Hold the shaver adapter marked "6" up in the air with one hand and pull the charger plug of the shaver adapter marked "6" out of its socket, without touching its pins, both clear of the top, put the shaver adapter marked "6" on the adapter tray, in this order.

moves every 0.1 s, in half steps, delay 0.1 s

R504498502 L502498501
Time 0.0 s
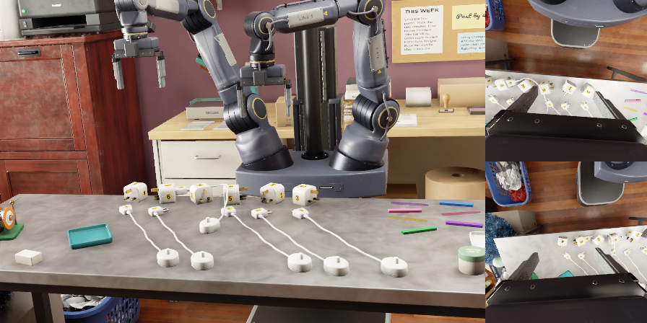C516 R425564668500600500597500476110e463520736 L507586650500600500597500475110e579519682

R503504499498494499500 L495500502499506502500
R503514495496486498500 L482502499497514505500
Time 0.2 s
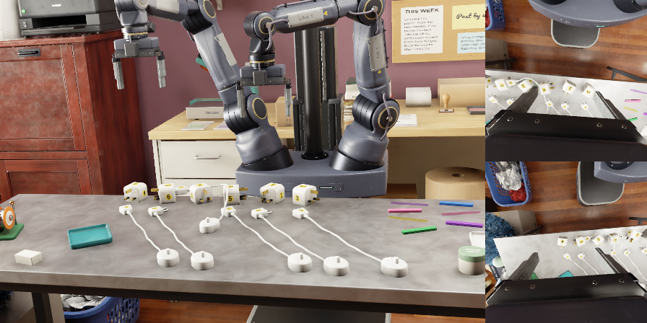C516 R425564668500600500597499477110e463520736 L507586650500600500597500474110e579519681

R506528489494476494500 L466506500493524508500
R506538485490464493464 L451508498491534509460
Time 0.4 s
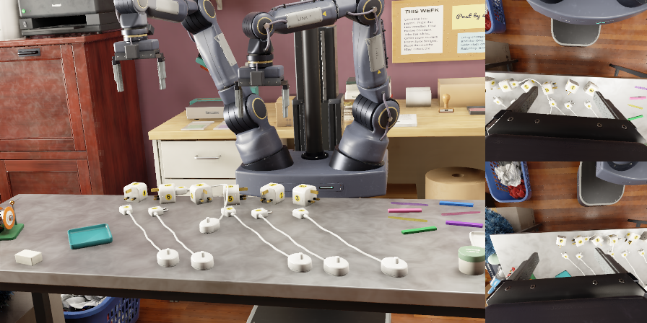C516 R426567667502600498599498484110e463520736 L504586650497600498594502467110e577520681

R508550481487454491500 L435510499489544512460
R510556478485446490500 L423512495487550516460
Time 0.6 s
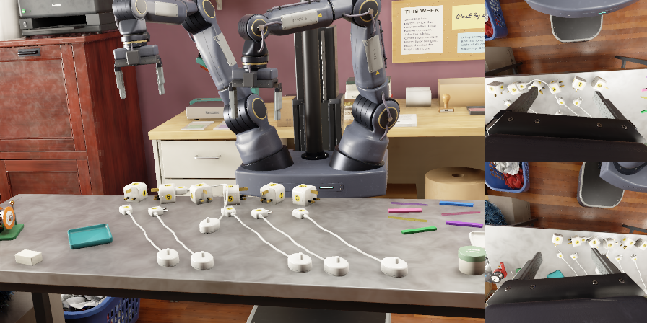C516 R426572665506600494600494501082e463520736 L497587650493600495588504453110e574521680

R512562474484440487500 L416512496486556517500
R511568472483434486500 L409512496485562519460
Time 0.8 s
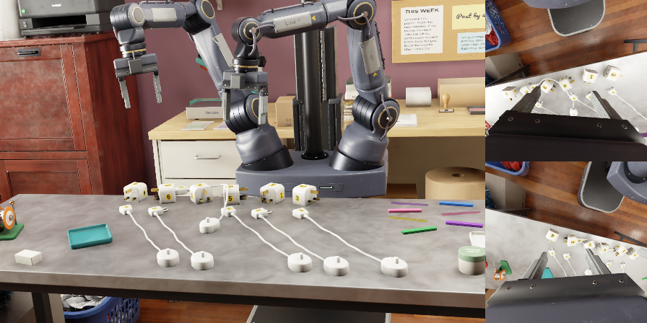C516 R427578662512599491597490522074e461520734 L488589649486599493577506436085e570523678

R511574472483432486500 L402514497484566521471
R512576473481428485500 L399514498484568521500
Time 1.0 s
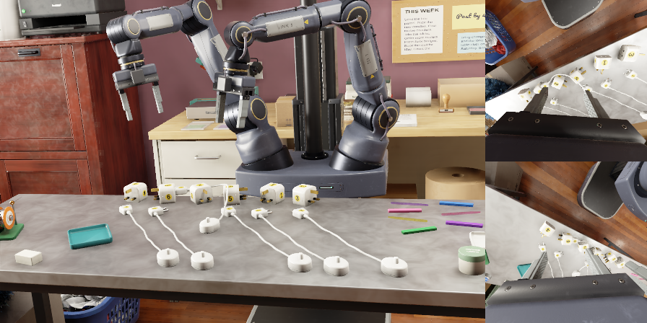C516 R428586659520597489588487545074e459522731 L478590648478597492559507420056e566525675

R512574473481428485500 L407512500485562519500
R512576473481428485500 L418510501486554517500
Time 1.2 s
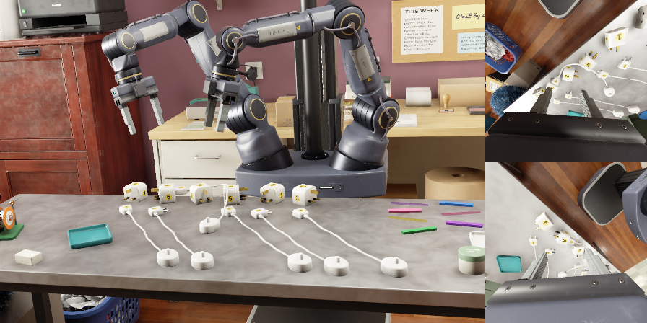C516 R429594656528595489573486567074e455524727 L468592648470595493539506408056e561529672

R512578473481428485500 L434508501487546516500
R512574474481428485500 L449506502492534511500
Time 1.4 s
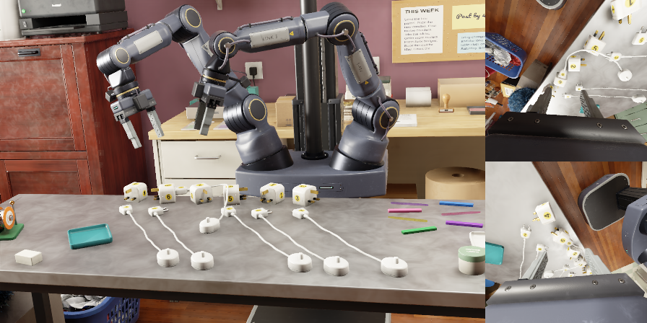C516 R430603653536593491553488584074e450527722 L460593648464593494523503403056e558532670

R512570477482432488500 L463504501495524509500
R510562481483440489500 L475502500496518507500
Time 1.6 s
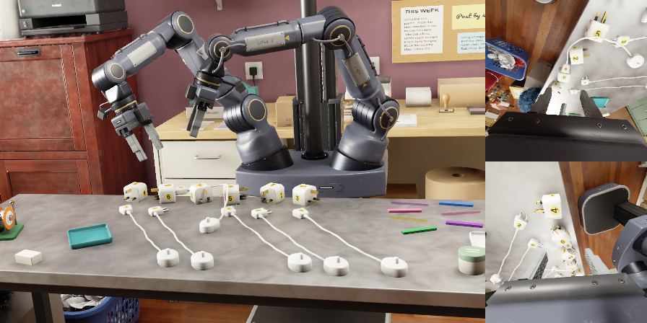C516 R431610651543590495530491595074e445532717 L456594648461592496513502401056e556534668

R509550484487452491500 L484500500497512505500
R506538489490464493500 L489500503498508504500
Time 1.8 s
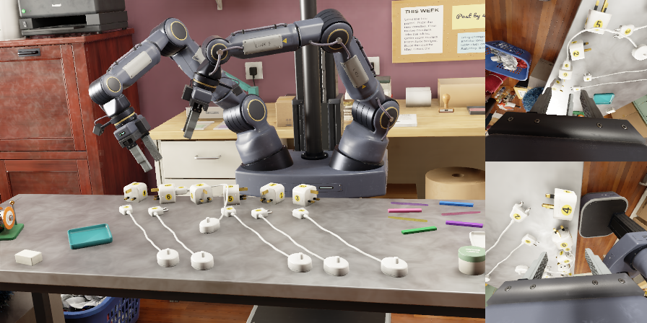C516 R431616649547588499512495599074e441536713 L454594648459591497508501400056e555535667

R504526493491474495500 L495500504499504502500
R505518496493482496500 L499498502499502502500
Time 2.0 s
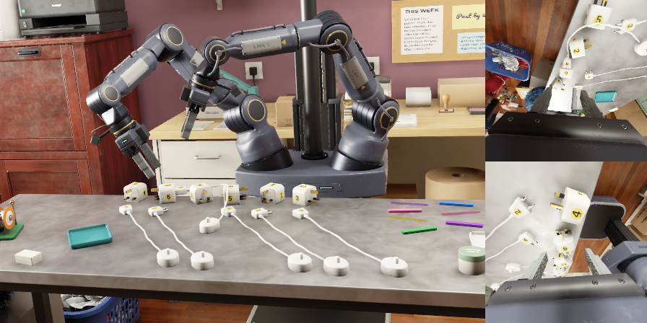C516 R432619648549587501502498600074e439538711 L453594648458591498507501400056e554535667

R504512497496488498500
R503508499498492499500
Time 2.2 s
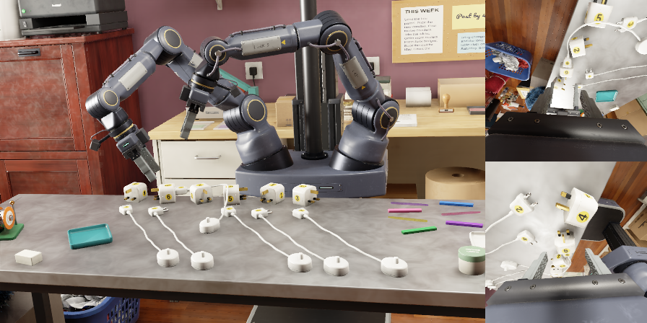C516 R432621647550587502497500600074e438540710 L453594648458591498506500400056e554535667

R503504499
R502500501500498500500
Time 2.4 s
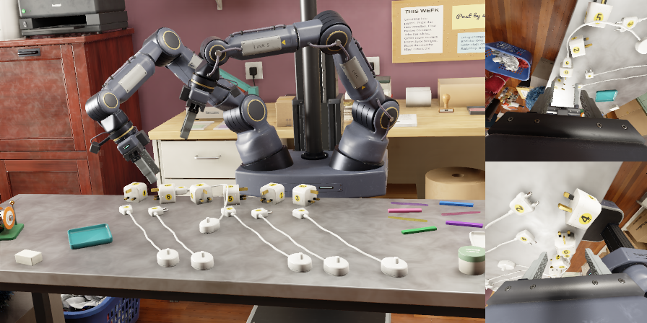C516 R432621647550587502495500600074e437540710 L453594648458591498506500400056e554535667

hold
hold
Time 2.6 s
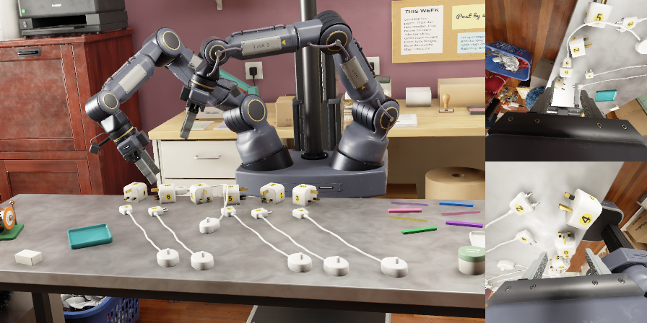C516 R432621647550587503494500600074e437540710 L453594648458591498506500400056e554535667

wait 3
R504496502 L504498502
L505498503
hold
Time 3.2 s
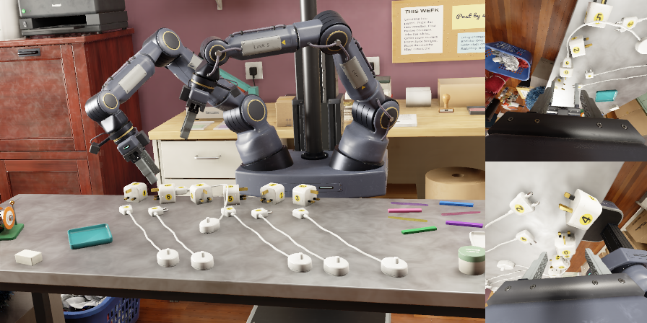C516 R432621647550587503494500600074e437540710 L453594648458591498506500400056e554535667

hold
R504500502
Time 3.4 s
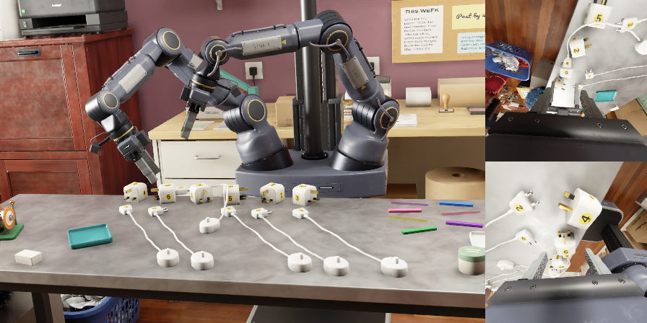C516 R432621647550587503494500600074e437540710 L453594648458591498506500400056e555535667

R506504501
R512512502
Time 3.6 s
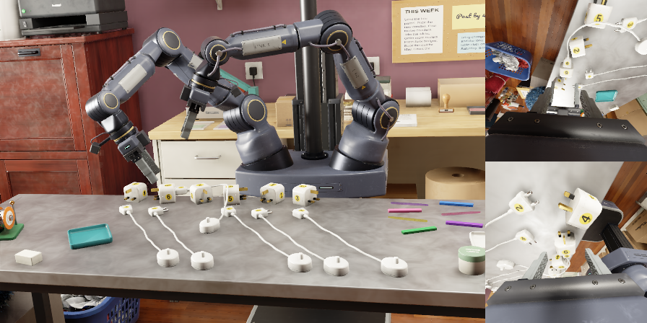C516 R432622647550587503495500600074e437540710 L453594648458591498506500400056e555535667

R520526502
R526536503500498500500
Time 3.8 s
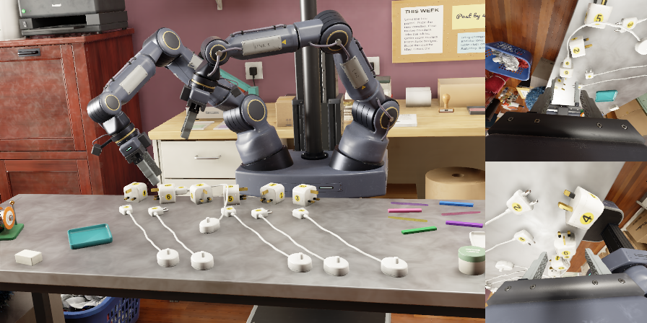C516 R434624647550587503494500600074e437540709 L453594648458591498506500400056e555535667

R529542502
R529542502
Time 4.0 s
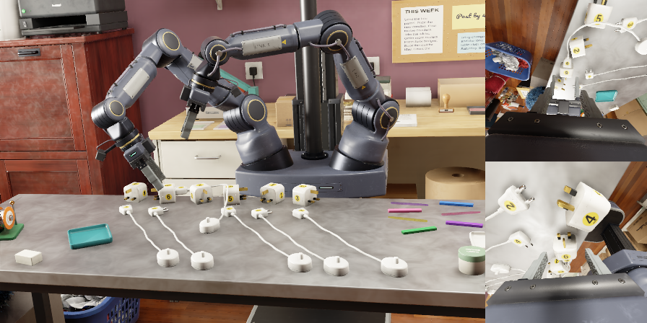C516 R437629647550587503494500600074e437541709 L453594648458591498506500400056e555535667

R524532502
R517520502
